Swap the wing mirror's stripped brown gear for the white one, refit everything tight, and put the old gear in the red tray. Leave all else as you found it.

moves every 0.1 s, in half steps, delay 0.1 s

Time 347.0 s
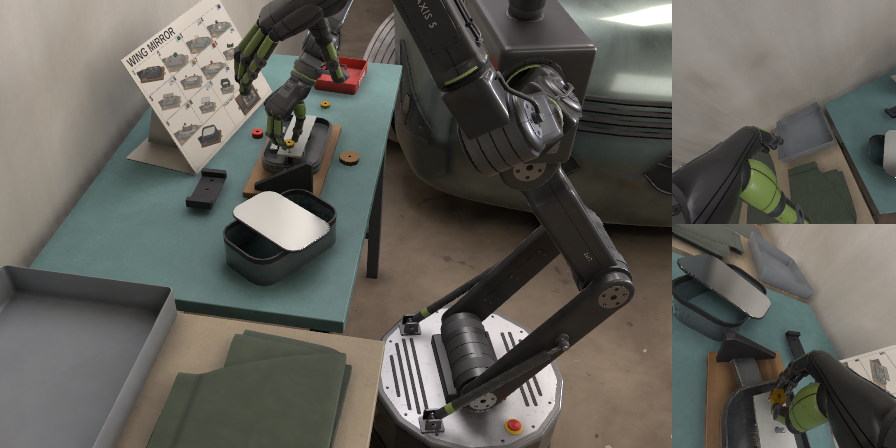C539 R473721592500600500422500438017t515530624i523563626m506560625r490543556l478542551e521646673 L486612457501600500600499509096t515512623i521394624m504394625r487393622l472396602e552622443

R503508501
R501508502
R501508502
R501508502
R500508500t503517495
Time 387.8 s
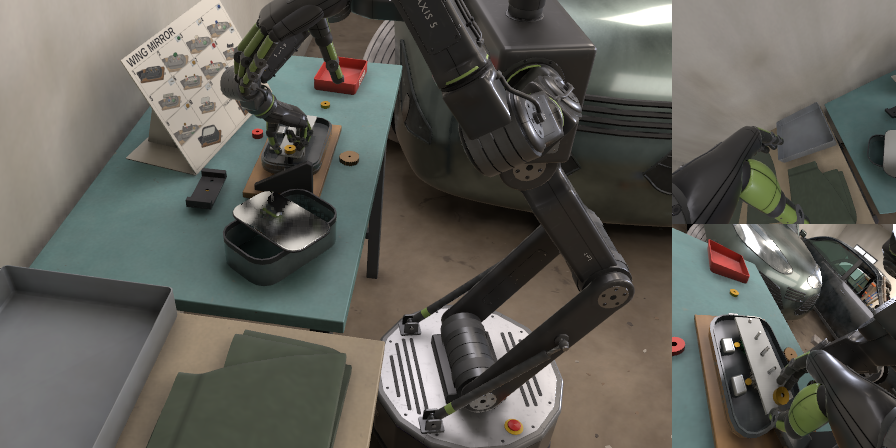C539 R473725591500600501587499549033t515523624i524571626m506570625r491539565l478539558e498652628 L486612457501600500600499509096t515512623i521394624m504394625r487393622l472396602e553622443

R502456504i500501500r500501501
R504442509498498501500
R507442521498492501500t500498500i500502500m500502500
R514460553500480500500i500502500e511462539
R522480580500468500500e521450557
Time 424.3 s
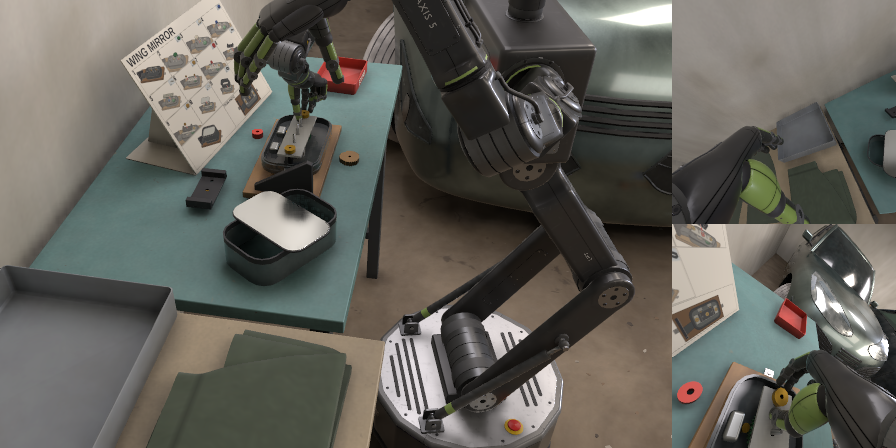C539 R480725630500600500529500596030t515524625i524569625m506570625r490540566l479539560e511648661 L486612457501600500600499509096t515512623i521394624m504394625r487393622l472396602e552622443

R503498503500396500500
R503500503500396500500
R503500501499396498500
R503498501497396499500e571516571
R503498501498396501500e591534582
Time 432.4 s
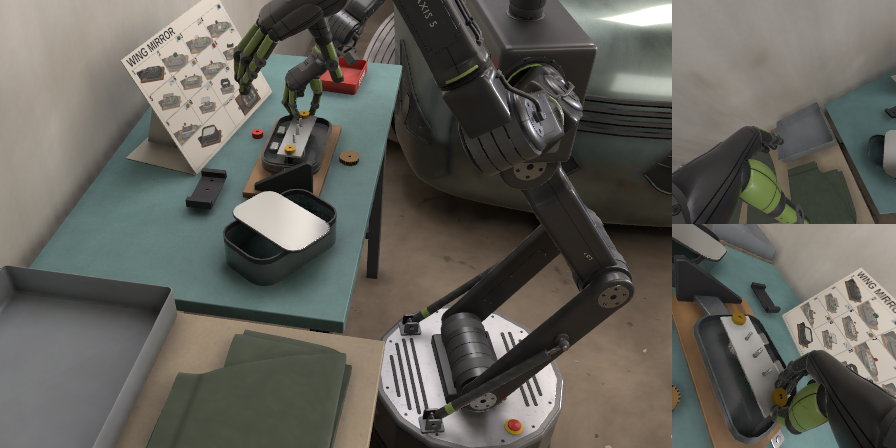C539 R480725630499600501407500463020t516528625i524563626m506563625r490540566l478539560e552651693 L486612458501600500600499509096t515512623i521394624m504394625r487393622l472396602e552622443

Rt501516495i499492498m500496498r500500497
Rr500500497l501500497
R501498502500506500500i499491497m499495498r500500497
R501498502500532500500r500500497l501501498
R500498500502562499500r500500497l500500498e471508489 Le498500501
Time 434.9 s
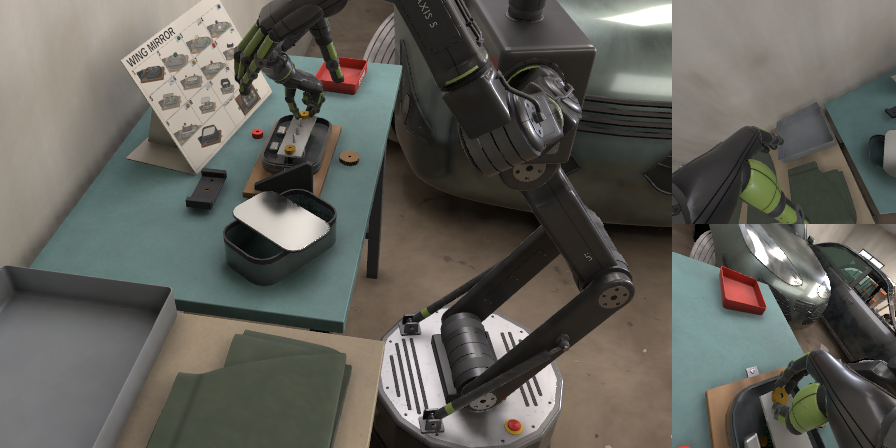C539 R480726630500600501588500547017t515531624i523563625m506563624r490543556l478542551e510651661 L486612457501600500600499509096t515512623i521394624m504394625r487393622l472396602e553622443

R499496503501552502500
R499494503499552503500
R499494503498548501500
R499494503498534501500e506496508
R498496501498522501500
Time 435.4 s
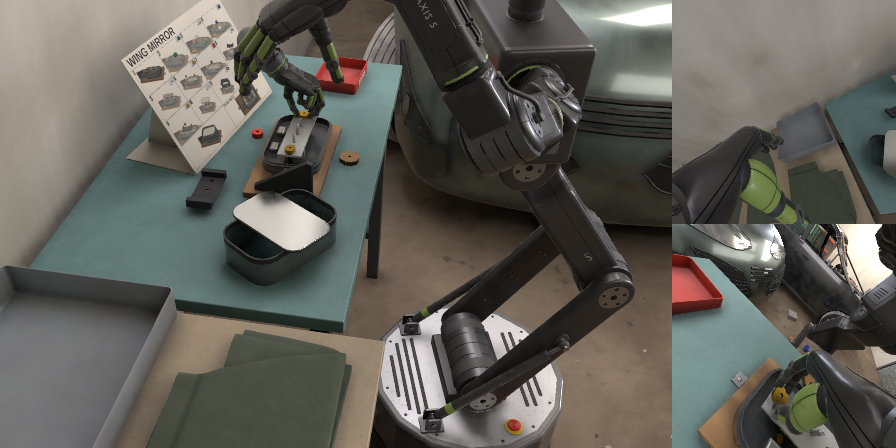C539 R480726630500600501600500502017t515531624i523563625m506563624r490543556l478542551e513653664 L486612457501600500600499509096t515512623i521394624m504394625r487393622l472396602e553622443

R500494500498518501500
R501494502499518503500t506520493i498486495
R501494502499518503500
R501494502498526501500
R501496502498538501500
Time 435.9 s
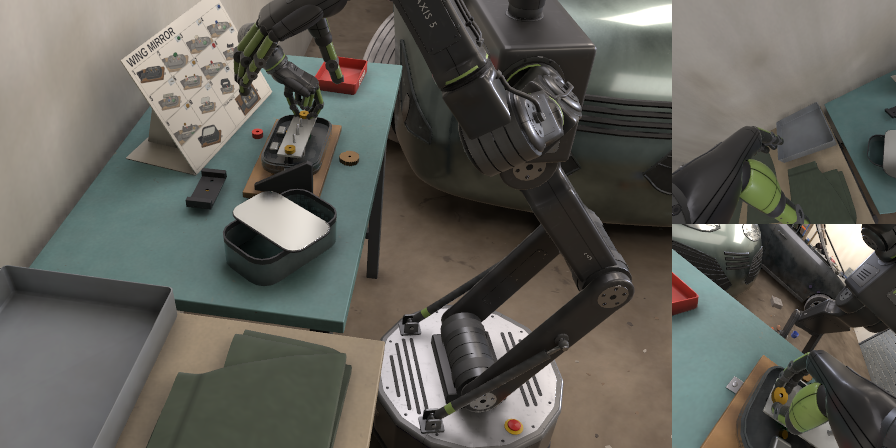C539 R480726630500600501599500484017t515531624i524563625m506563624r490543556l478542551e514653666 L486612457501600500600499509096t515512623i521394624m504394625r487393622l472396602e553622443

R501496502498542501500
R501494502498532501500
R501494502498524501500
R500496500501520502500
R500496500501518502500
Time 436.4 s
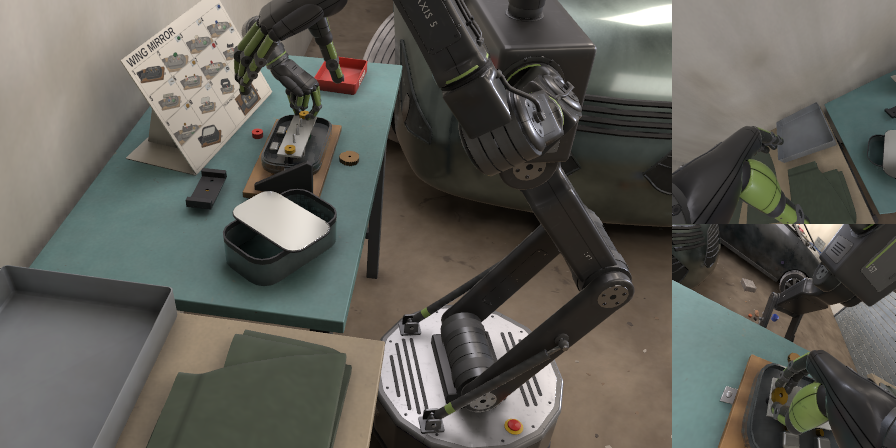C539 R480726630500600500589500455017t515531624i524563625m506563624r490543556l478542551e518654670 L486612458501600500600499509096t515512623i521394624m504394625r487393622l472396602e553622443

R500494500498518501500
R503498501500498500500
hold
hold
hold
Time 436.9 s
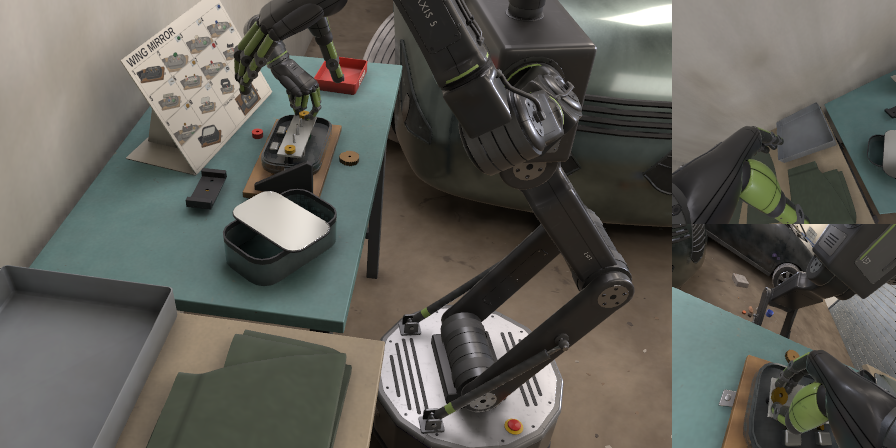C539 R480726630500600501587500451017t515531624i524563625m506562624r490543556l478542551e518654671 L486612458501600500600499509096t515512623i521394624m504394625r487393622l472396602e553622443

hold
Rt506524491i497484495m499490496
R503498501500502500500t506528489i497483494m499489496
R503498501500514500500i497482494
R503498501500526500500m500489495
R503496501498532501500t507529488
R503496501498532501500
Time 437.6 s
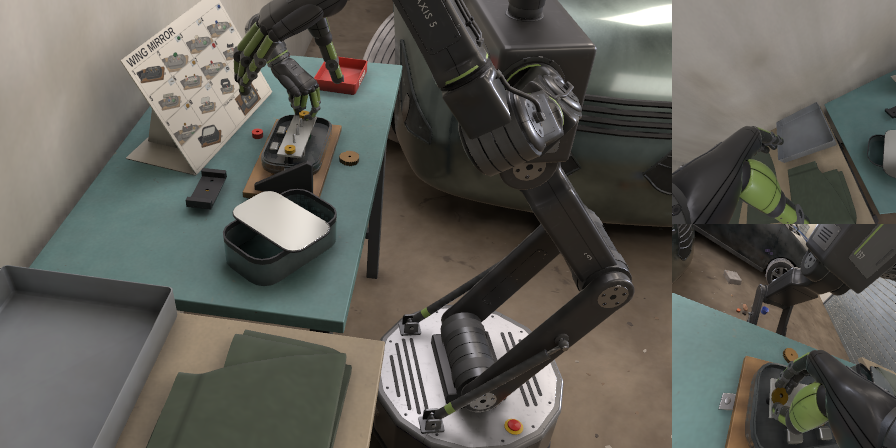C539 R480726630500600501582500443016t514531624i523562625m505562624r490543556l478542551e520654673 L486612458501600500600499509096t515512623i521394624m504394625r487393622l472396602e553622443

R502498499500526500500
R500496500500518500500
R500496500499512503500
R499496498499512503500m500486494
R499496498500512500500t504527489
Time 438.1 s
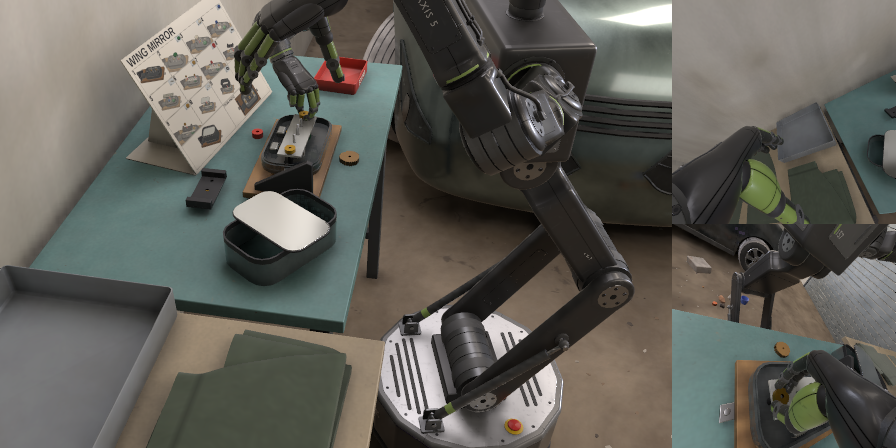C539 R480726630500600500568500427015t517532624i523561625m506564625r490543556l478542551e524654676 L486612458501600500600499509096t515512623i521394624m504394625r487393622l472396602e553622443

R499496498500512500500
R499496498501520502500
R499496498499530503500
R499496498499534503500
R499496498500532500500
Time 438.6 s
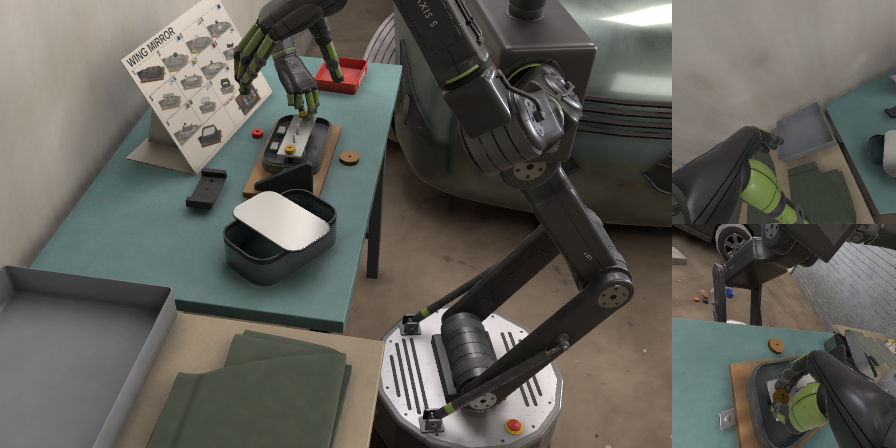C539 R481726630500600500555500417015t517532624i523561625m507564625r490543556l478542551e527654679 L486612458501600500600499509096t515512623i521394624m504394625r487393622l472396602e553622443

R497496497500524500500i498486494
R497496497499518503500
R497496497499514503500
R497496497501512502500
R497496497501512502500
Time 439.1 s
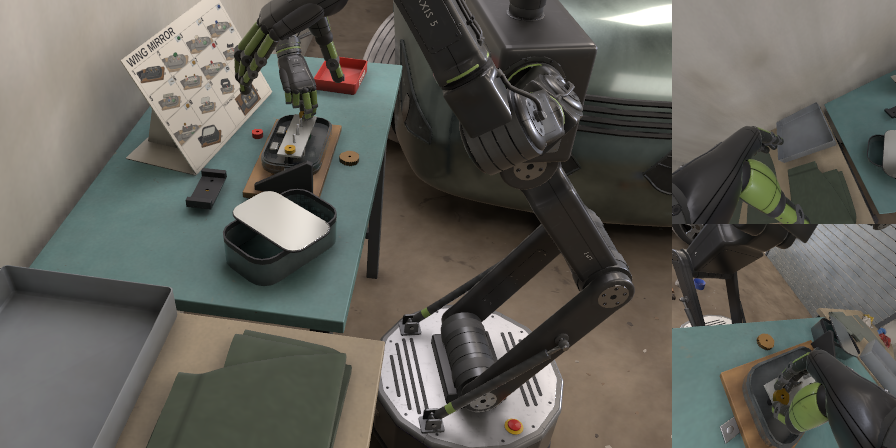C539 R481726630501600500536500407015t515532624i524559625m507564625r490543556l478542551e532654683 L486612458501600500600499509096t515512623i521394624m504394625r487393622l472396602e553622443

R497496497499512503500
R502498499500496500500
Ri497488495m498484493
hold
hold
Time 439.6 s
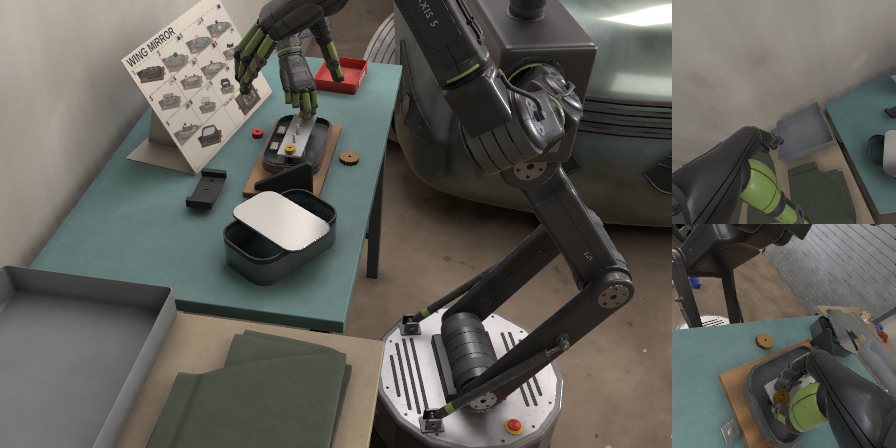C539 R481726630501600500535500406015t515532624i524559625m507564625r490543556l478542551e532654683 L486612458501600500600499509096t515512623i521394624m504394625r487393622l472396602e553622443

hold
R502498499500500500500
hold
R502498499
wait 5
R502498499500486500500t505522492i498490497m500487495
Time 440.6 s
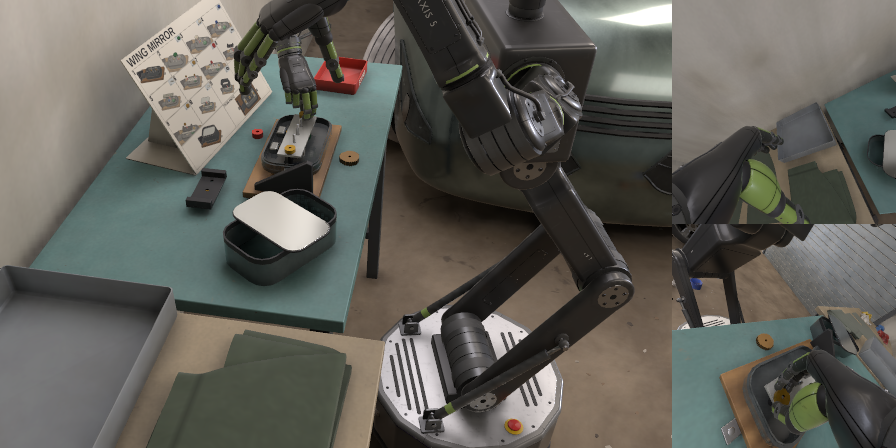C539 R481726631501600500536500407015t515532624i524559625m506564625r490543556l478542551e532654683 L486612458501600500600499509096t515512623i521394624m504394625r487393622l472396602e553622443

R499498498500472500500t502509498i499496499m500495498
R499498498500478500500t500499500i500501500m500501500
Rt499497500i500502500m500503500
Rt498496499i500504499m500506500
Rt498493500i500509500m500508500r500498503l500500502
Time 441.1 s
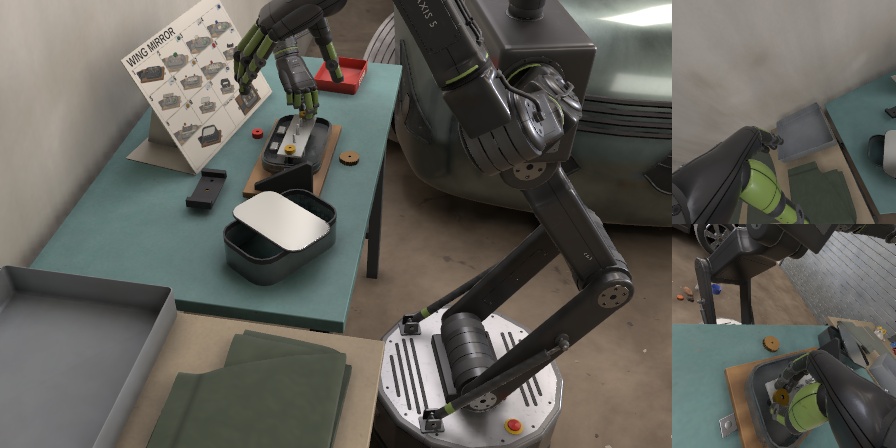C539 R481725630501600500549500413019t516529624i524562625m506565625r490543556l478542551e529654681 L486612458501600500600499509096t515512623i521394624m504394625r487393622l472396602e553622443

Ri500509500m500503500r500498506l501498505
Rt500497501i500505501r500499504l500499503
R503494501t500498500i500503500m501500500r500501505l501498505
R503478501r500500505
R503460501500498500500r500499505l501499504
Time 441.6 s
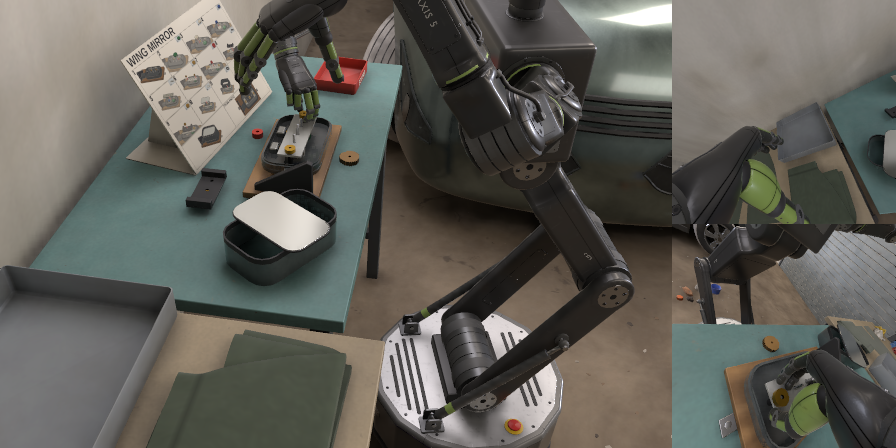C539 R481725630501600500548500412033t515523624i524571625m506570625r490541561l478540555e529654681 L486612458501600500600499509096t515512623i521394624m504394625r487393622l472396602e553622443

R498444501500492500500
R493438499500478500500
R480454500500448500500
R470478500500420500500
R462494499500406500500
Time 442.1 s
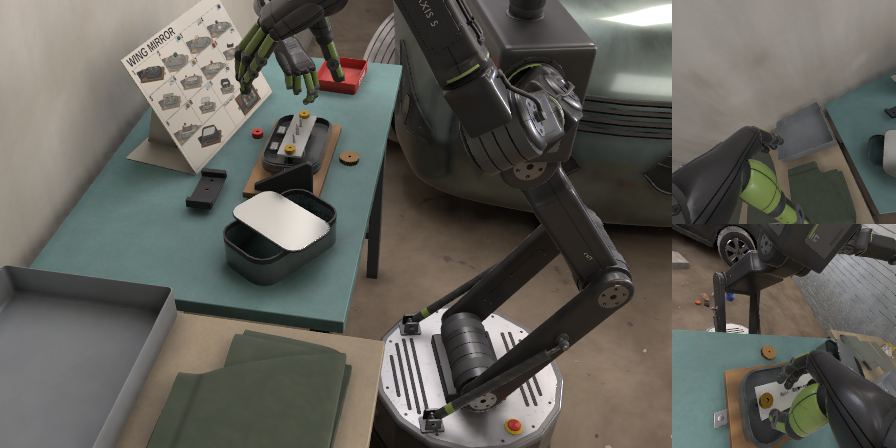C539 R479713631500600500565500424035t514522624i524572625m507572625r490540566l479539559e525651678 L487611458501600500600499509096t515512623i521394624m504394625r487393622l472396602e553622443

R462498499500402500500e431496417
R465500500500400500500e439490417
R465498500500402500500e451470419
R466498502500402500500e461464426
R464496503501402502500e472474442
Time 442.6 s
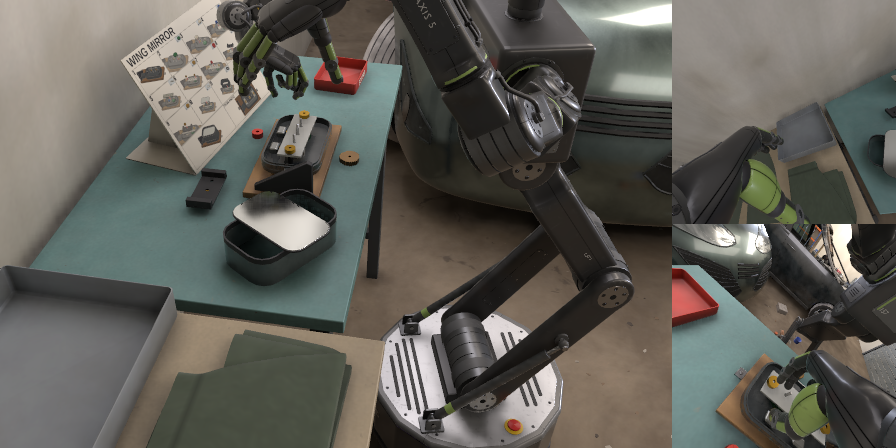C539 R468712630500600500600500503035t514522624i524572625m507572625r490540566l479539559e508648657 L486612457501600500600499509096t515512623i521394624m504394625r487393622l472396602e553622443

R464500503501402502500e481482458
R464500503500402500500e490482472
R464500503500402500500e495482485
R464502503500402500500e501484497
R466514502500404500500e507492512
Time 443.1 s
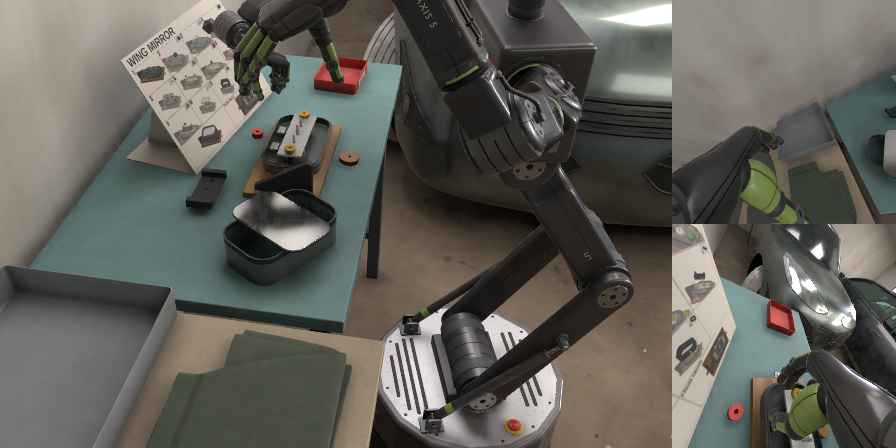C539 R458712631500600500559500581035t514522624i524572625m507572625r490540566l479539559e504641648 L486612457501600500600499509096t515512623i521394624m504394625r487393622l472396602e553622443

R469528503500412500500e508504518
R479548503501438502500
R490562502501466502500
R496562502498486501500
R501556502
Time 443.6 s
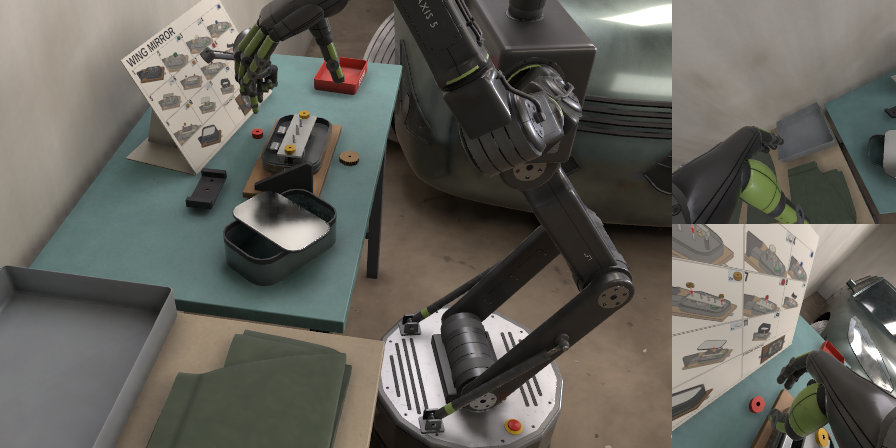C539 R451721631500600501497499600035t514522624i524572625m507572625r490540566l479539559e505643651 L486612457501600500600499509096t515512623i521394624m504394625r487393622l472396602e553622443

R503540501
R503524501
R503512501
R503506501
hold
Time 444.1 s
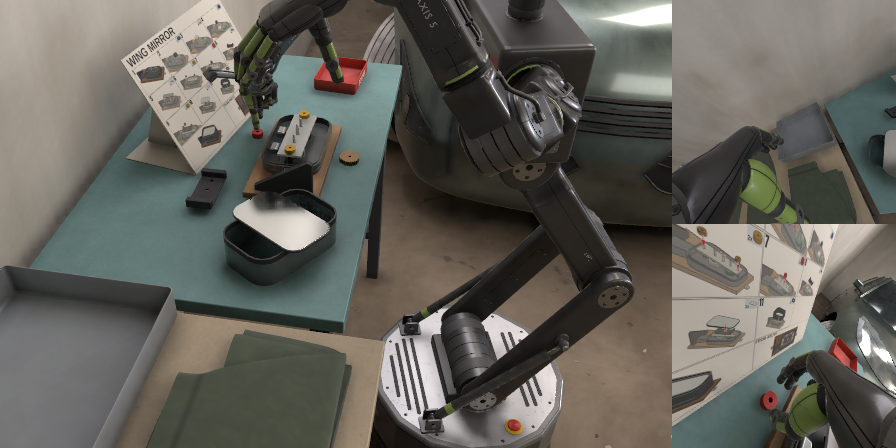C539 R451731631500600500496500600035t514522624i524572625m507572625r490540566l479539559e504649650 L486612457501600500600499509096t515512623i521394624m504394625r487393622l472396602e553622443

hold
R501498502
hold
R503500501
R503510503
R503522503
R501528502
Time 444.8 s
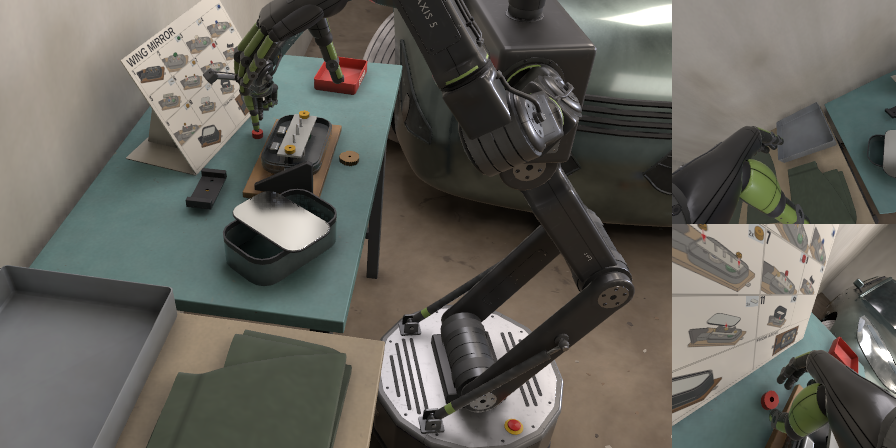C539 R451733631500600500496500600035t514522624i524572625m507572625r490540566l479539559e504649649 L486612457501600500600499509096t515512623i521394624m504394625r487393622l472396602e553622443

R501526502t501504500i500496500m500496500
R503522503501500502500
R503516503i500496500m500496500
R503508501t500503500i500496500m500496500
Ri500496500m500496500
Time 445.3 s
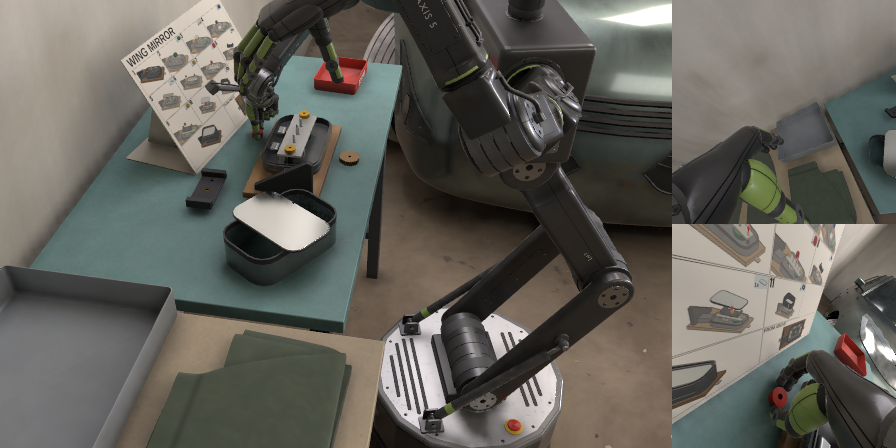C539 R451740631499600500496500600027t515526624i524568625m507568625r490540566l479539559e503653648 L486612457501600500600499509096t515512623i521394624m504394625r487393622l472396602e553622443

Rt500503500i500496500m500496500
Rt500503500i500496500m500498500
Rt500499500i500496500m500501500
Rt500503499i499499499m499498499
Rt501512497i499496499m499494498r500501498l500500499
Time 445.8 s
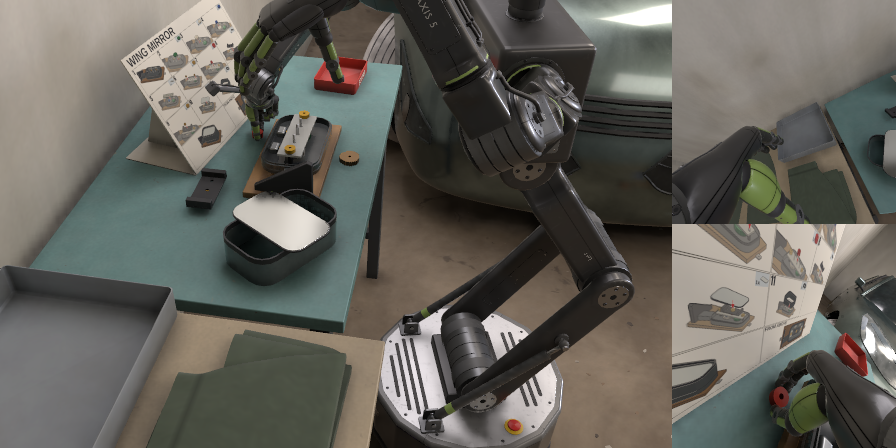C539 R451740631499600500496500600023t515527624i524563625m507565625r490540566l479539559e503654648 L486612457501600500600499509096t515512623i521394624m504394625r487393622l472396602e553622443

Rt501517495i499494498m499492497r500500497l501500497
Rt501513497i499495499m500494498
Rt501514496i499493498m500493497r500500497
Rm500492497r500500497l500500498
Rt501515496i499492498m500491497l500500498
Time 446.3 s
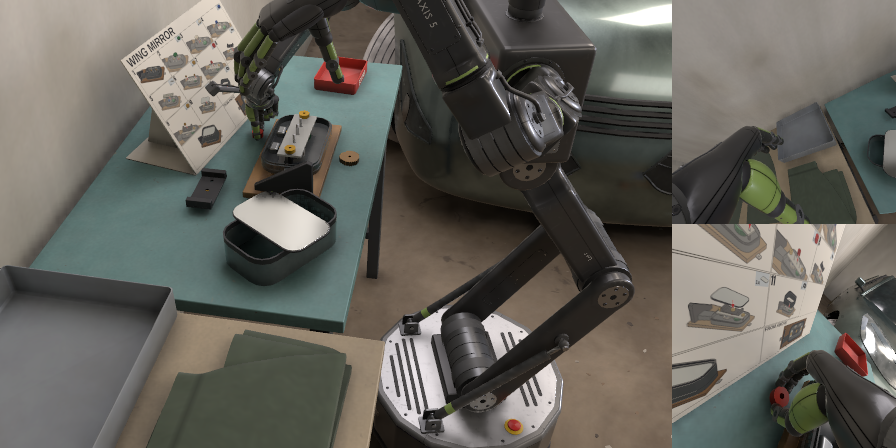C539 R451740631499600500496500600020t515529624i524563625m506564625r490540562l479539556e503654648 L486612457501600500600499509096t515512623i521394624m504394625r487393622l472396602e553622443

Rr500500497l500500498
R501494502t501516496l500501498
R501478502t501517495r500501497l500501498
R503460501t501518495l500501498
R503442501i498492497m499491496r500501498l500501498
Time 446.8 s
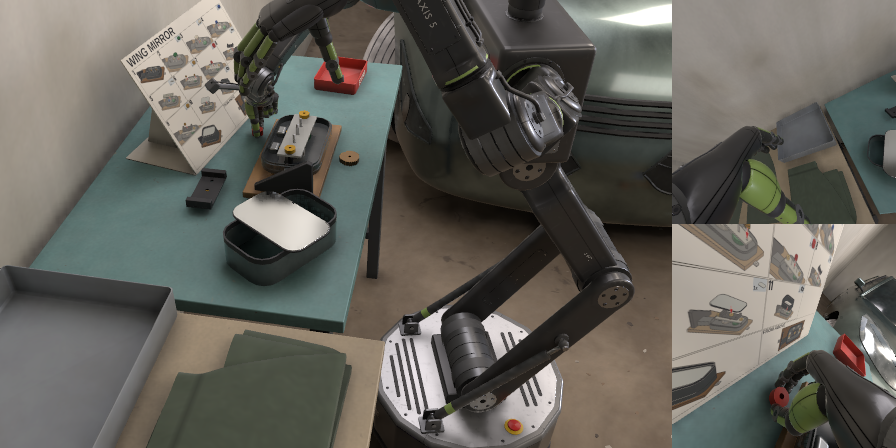C539 R451737631499600500496500600019t515529624i524563625m507563625r490541558l478540553e504653648 L486612457501600500600499509096t515512623i521394624m504394625r487393622l472396602e553622443

R503432501m499490496
R500428500t501518494i499491497r500501499l500501499
R504428498499496498500t501519494i499491497
R514432492499482498500
R525440482500464500500t501520494r499501499
